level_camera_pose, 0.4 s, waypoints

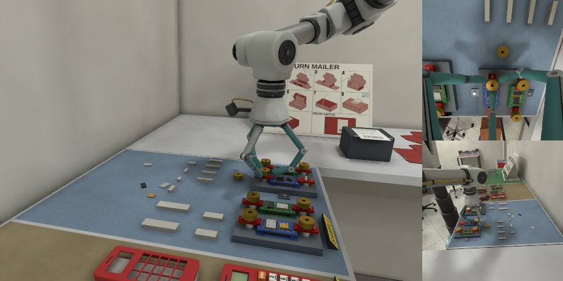R 129 287 601, 1 100 4, 66 -4 75, 30, tips 0 -22 168, 19 10 168, -18 10 167. Base. Camera 298, 0 30 95, 100 -2 0
R532572400501600504566496575030t500500500i500500500m500500500 B500500500

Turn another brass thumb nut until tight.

R532571400501600504468497595029t500501499 B501501500
